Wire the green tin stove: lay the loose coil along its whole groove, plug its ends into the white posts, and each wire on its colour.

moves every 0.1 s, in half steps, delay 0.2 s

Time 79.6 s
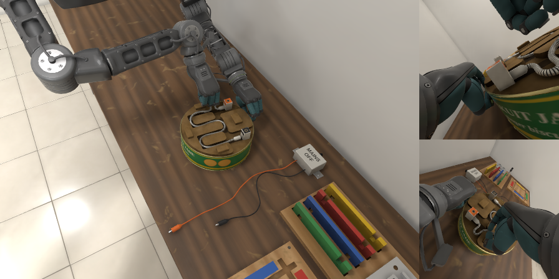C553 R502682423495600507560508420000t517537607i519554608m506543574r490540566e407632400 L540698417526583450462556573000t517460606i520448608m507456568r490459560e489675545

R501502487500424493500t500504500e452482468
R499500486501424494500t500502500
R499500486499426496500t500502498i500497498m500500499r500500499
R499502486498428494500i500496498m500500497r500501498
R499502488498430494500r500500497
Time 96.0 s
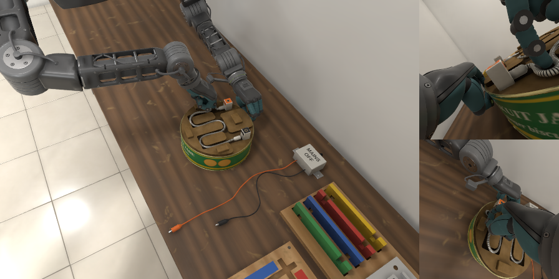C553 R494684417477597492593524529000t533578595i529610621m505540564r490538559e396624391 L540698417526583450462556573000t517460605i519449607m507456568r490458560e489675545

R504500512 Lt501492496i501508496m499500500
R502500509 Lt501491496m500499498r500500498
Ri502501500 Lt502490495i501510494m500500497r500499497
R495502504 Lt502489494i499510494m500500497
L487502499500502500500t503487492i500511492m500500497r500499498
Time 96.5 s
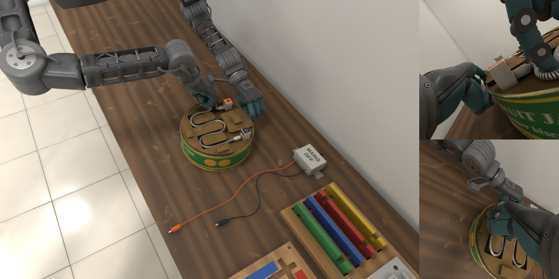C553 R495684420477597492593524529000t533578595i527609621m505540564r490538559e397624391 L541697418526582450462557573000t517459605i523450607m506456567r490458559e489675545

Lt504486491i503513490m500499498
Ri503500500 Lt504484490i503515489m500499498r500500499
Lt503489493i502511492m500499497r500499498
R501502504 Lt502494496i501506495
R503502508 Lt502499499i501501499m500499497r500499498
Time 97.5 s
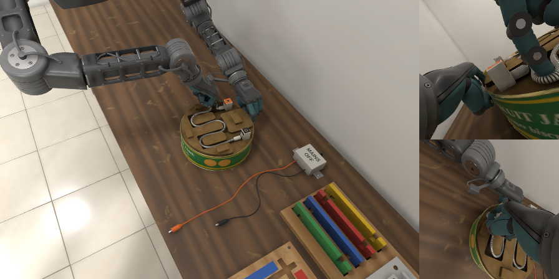C553 R495684421477597492593524528000t533578595i527607622m505540564r490538559e398624392 L540698417526583450463556574000t517460605i520449607m507455562r490456555e490675545

Ri506508497 Li500501499m500500502
Ri507509496 Lm500500501r500500501
R502502509i507510496 Lm500500501
R502502509i507510496 Lt501498500
Ri507510496
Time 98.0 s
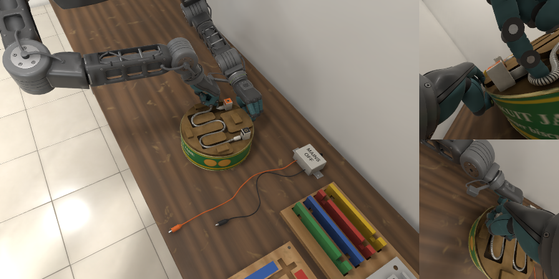C553 R496684421477597492593524528000t533578595i527606623m505540564r490538559e399624392 L540698417526582450463557574000t517461605i520449607m507456567r490458560e490675545

hold
Ri501502499
Ri499500500
Ri498498500
Ri497496502
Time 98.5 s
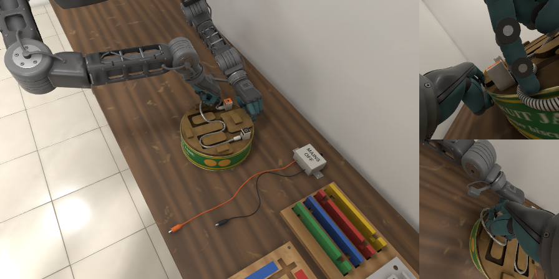C553 R497684422477597492593524529000t533578595i534616619m505540564r490538559e400624392 L540698417526583450463556574000t517460605i520448607m507456568r490458560e490675545

Ri496495502
hold
hold
hold
hold
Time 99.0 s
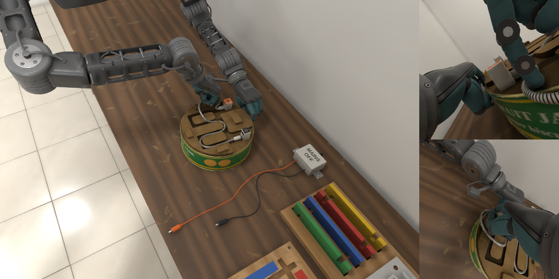C553 R497684422477597492593524529000t533578595i529610621m505540564r490538559e400624392 L540698417526583450463556574000t517460605i520448607m507456568r490458560e490675545

R498500497
R497500492
R494496489
R493494488
R493488488
R493484488 Li500502500
R496476488
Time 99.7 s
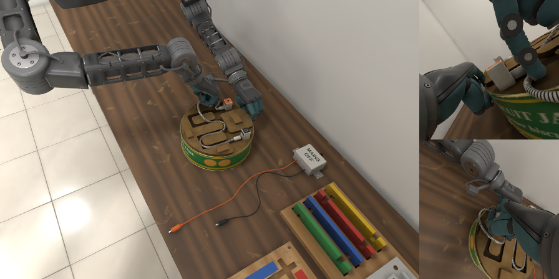C553 R496683420477597492593524529000t533578595i529610621m505540564r490538559e399624392 L540698417526583450463556574000t517460605i520448607m507456568r490458560e490675545

R497468490 Li500502499
R497458490
R496452488
R496450488e500470490
R496452488
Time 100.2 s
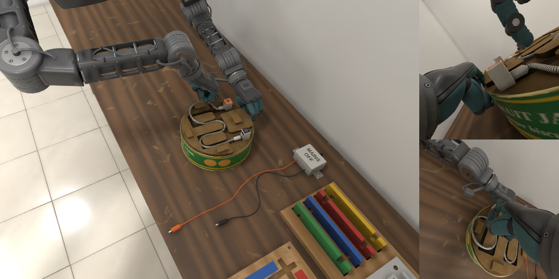C553 R495676417477597492593524529000t533578595i529610621m505540564r490538559e397621390 L540697417526583450463557574000t517460605i520449608m507456568r490458560e490675545

R498464491
R498476494
hold
R499496498
hold
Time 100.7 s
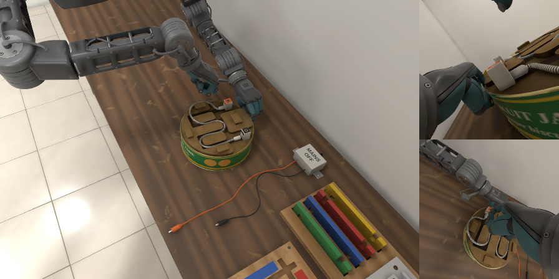C553 R494666415477597492593524529000t533578595i529610621m505540564r490538559e396616388 L540698417526583450463556574000t517460605i520449607m507456568r490458560e490675545

hold
Rt500498502i499500501
Rt499484516i496499501m500501501
Rt494457529i491497502m501501505r500501502
R500500500t489431528i489496502m501502507r500501504
Rt486428513m501501506r500502506
Rt487449500i495497501m500502505
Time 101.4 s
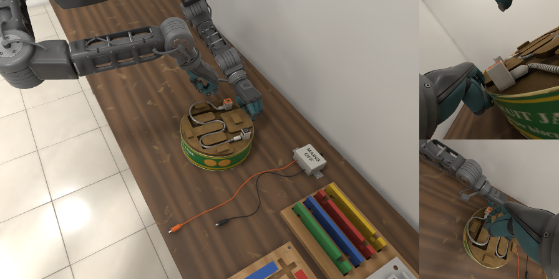C553 R494666415477597492593524529008t530552618i522609623m506541567r490538560e396616388 L540698417526583450463556574000t517460605i520449607m507456568r490458560e490675545

Rt492474495m500502504r500501503
hold
hold
Rt500515501i500489501
Rt500518502
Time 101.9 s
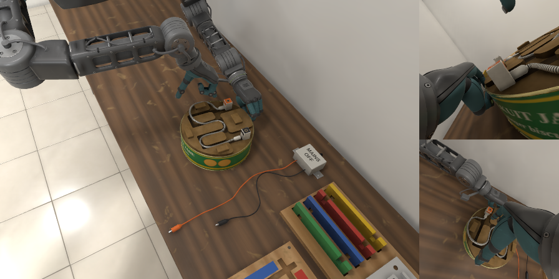C553 R494666415477597492593524529070t515489623i515605624m506543574r490540566e397616388 L540698417526583450463556574000t517460605i520449607m507456568r490458560e490675545

Rt500516501i500487501
Rt500513500i500487500
Rt500512500i500487500
Rt500514500i500488500
Rt500511500i500488500
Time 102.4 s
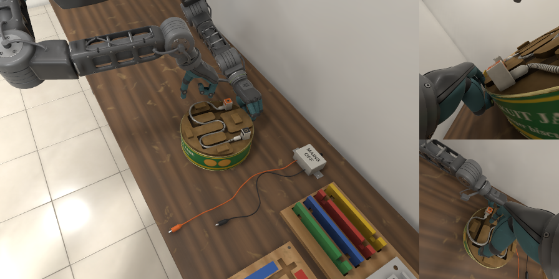C553 R494666415477597492593524529044t515508625i515589625m506544574r490540566e397616388 L540698417526583450463556574000t517460605i520449607m507456568r490458560e490675545

Rt500509500i500488500
Rt500508500i500488500
Rt500499500i500498500
Rt500504499i500495499m500500499r500501499
Rt500504500i500496500m500500499r500501500
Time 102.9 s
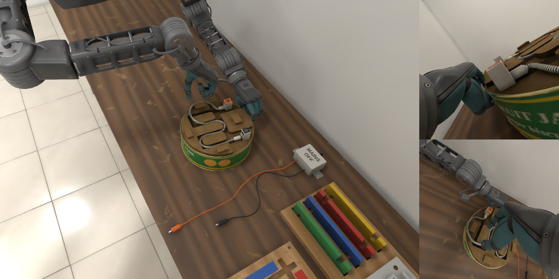C553 R494666415477597492593524529016t515525625i515568626m506544574r490540566e397616388 L540698417526583450463556574000t517460605i520449607m507456568r490458560e490675545

Rt500504500m500500499r500500501
Rt500503500m500500501
Rt500504499i500496499m500500501r501500500
Rt500499500i500499500r501500500
Rt500503499i500496499m500500499r500500499
